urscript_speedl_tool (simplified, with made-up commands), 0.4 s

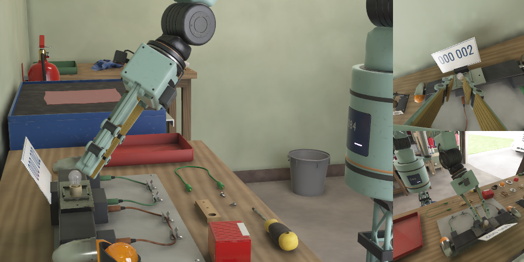R -198 316 1057, -54 76 -37, 0 44 90, 32. Camera 434, 0 23 97, 100 0 0

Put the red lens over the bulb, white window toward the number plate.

speedl(in_tool([-0.164, -0.090, -0.070, -0.22, -0.41, -0.08]), a=5)
rq_move(208)
